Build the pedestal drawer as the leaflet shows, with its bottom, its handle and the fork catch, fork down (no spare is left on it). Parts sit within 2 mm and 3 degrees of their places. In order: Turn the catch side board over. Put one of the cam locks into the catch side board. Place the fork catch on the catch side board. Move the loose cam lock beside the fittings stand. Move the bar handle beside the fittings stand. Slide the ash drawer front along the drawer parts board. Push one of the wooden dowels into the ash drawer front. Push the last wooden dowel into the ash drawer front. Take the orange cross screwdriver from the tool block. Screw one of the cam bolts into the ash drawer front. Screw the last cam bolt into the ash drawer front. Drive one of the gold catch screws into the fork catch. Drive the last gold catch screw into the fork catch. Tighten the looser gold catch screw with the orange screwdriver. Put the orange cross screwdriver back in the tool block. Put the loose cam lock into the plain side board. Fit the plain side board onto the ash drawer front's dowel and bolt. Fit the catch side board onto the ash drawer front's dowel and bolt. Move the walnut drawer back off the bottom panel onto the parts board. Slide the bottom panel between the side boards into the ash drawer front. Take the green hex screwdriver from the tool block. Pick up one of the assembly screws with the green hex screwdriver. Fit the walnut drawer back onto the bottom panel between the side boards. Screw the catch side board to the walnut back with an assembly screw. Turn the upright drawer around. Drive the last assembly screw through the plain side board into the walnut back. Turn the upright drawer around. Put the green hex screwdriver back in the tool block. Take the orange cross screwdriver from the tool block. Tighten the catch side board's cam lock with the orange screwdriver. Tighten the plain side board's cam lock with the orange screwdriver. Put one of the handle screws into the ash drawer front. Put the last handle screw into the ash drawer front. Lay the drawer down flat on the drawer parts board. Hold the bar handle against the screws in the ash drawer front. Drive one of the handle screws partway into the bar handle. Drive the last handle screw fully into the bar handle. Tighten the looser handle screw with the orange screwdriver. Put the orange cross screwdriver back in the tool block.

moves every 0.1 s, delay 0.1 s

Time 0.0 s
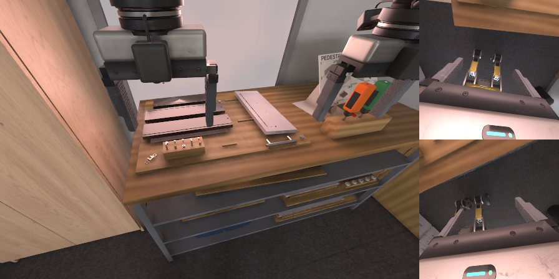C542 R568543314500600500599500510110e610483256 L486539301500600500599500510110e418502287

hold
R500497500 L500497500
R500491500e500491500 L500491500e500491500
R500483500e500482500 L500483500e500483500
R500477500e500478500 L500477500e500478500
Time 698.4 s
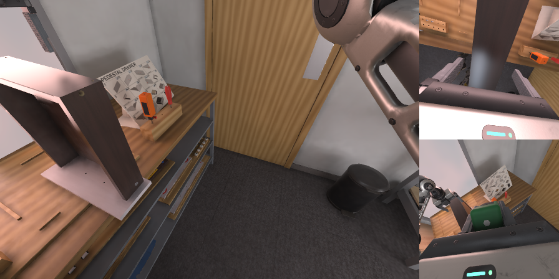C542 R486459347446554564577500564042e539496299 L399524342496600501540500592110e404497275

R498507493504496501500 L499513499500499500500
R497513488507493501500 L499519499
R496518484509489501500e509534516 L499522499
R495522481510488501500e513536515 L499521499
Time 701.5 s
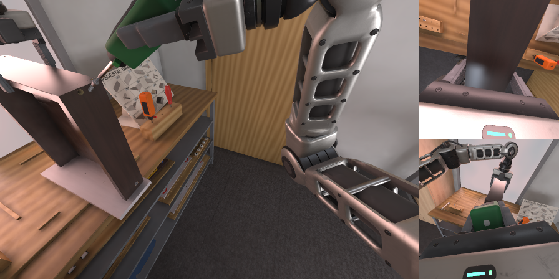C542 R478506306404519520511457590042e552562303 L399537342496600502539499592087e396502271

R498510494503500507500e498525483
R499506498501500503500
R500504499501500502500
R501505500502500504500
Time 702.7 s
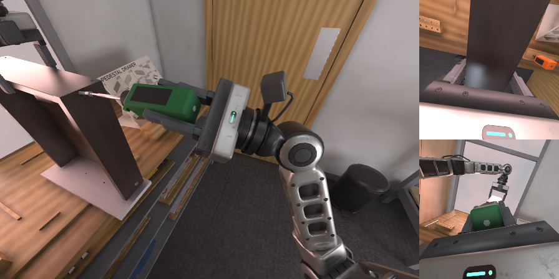C542 R481529303406473520531450581042e561601263 L399538342496600502539499592087e396503271

R499511500503500507500
R499506501502500504500
R499502500
R499501500
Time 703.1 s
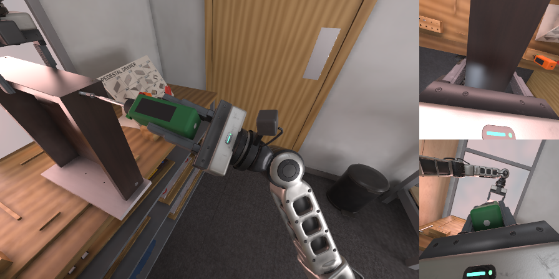C542 R481533303409464519536451579042e563604253 L399538342496600502539499592087e396503271

hold
hold
hold
R499498500
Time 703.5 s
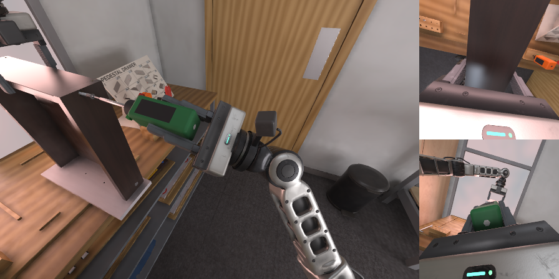C542 R480534303409464519536451579042e563604253 L399538342496600502539499592087e396503271

R498498500
R497499500
R496499501
R496499502
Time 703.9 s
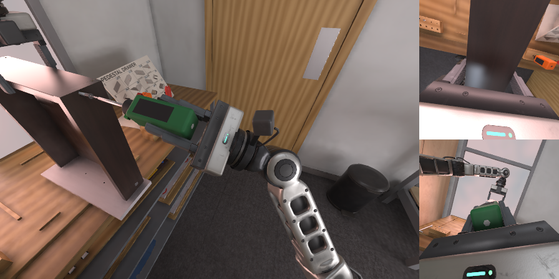C542 R479534304409464519536450579042e563604253 L399538342496600502539499592087e396503271

R496499502 L501499500
R496500501 L502499500
R497500501 L503499499
R497500501 L504499499499500499500
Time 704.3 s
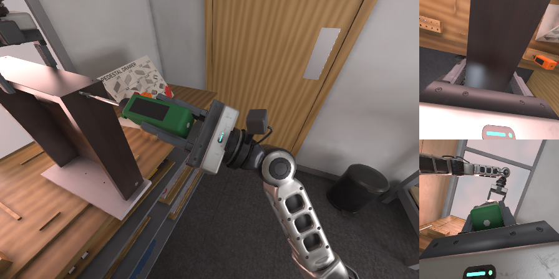C542 R478534304409464519536450579042e562603254 L399538342496600502539499592087e396503271

R497500502 L504499499499501499500
R496501502 L505499499
L506499499
R496500501500500501500
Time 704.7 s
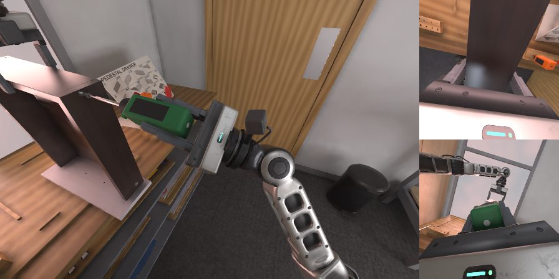C542 R478534305409464519536450579042e562603254 L399538342496600502539500592087e396503272

hold
R495500501
hold
hold
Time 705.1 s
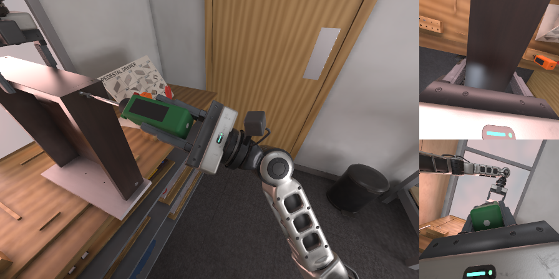C542 R477534305409464519536449578042e562603254 L399538342496600502539500592087e396503272

hold
R496499501
R495499501 L506499499
hold
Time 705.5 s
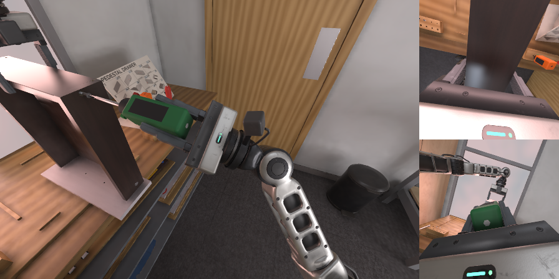C542 R477534305409464519536449578042e561603254 L399538342496600502539500592087e396503272

hold
hold
hold
hold
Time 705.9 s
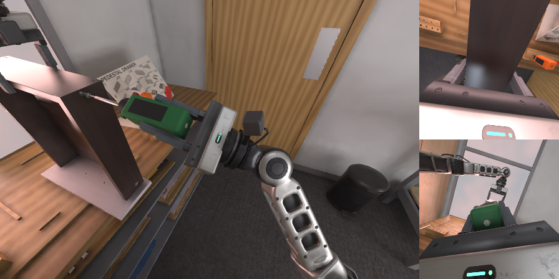C542 R477534305409464519536449578042e561603254 L399538342496600502539500592087e396503272

R495500502 L507499499
L507499499500501498500
R494500502
R493500502
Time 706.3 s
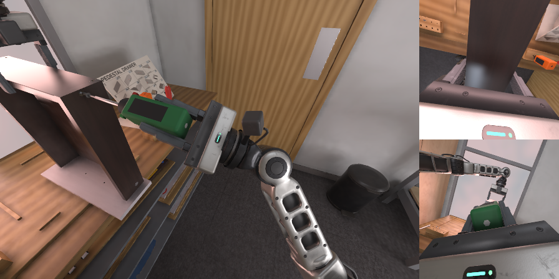C542 R477534305409464519536449578042e561603254 L399538342496600502539500592087e396503272

L508499499
R494500502
R494500502
hold
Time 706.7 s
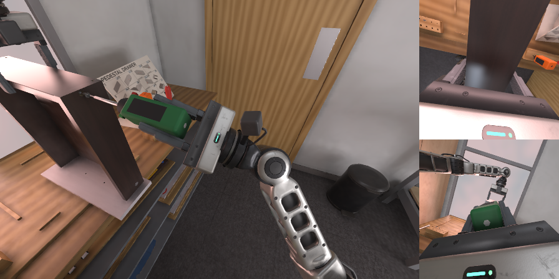C542 R476534305409464519536449578042e561603255 L399538342496600502539500592087e396503272

R494500502
hold
R494500502
hold
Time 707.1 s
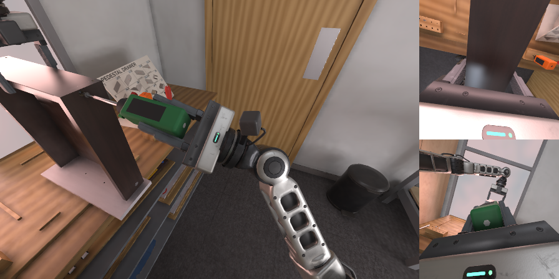C542 R476534305409464519536449578042e561603255 L399538342496600502539500592087e396503272

R494500502
hold
hold
R495499502
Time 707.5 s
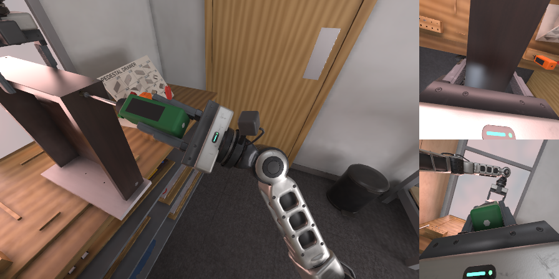C542 R476534305409464519537449578042e560603255 L399538342496600502539500592087e396503272

hold
R495500502
hold
hold
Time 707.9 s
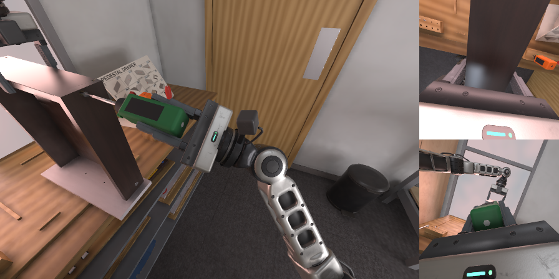C542 R475534306409464519536449578042e560603255 L399538342496600502539500592087e396503272

hold
hold
R496499501
hold
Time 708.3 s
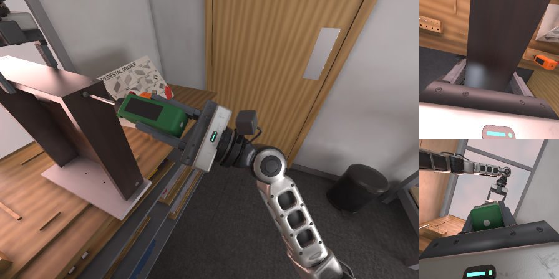C542 R475534306409464519536448577042e560603255 L399538342496600502539500592087e396503272

R496500501
hold
R496500501
hold
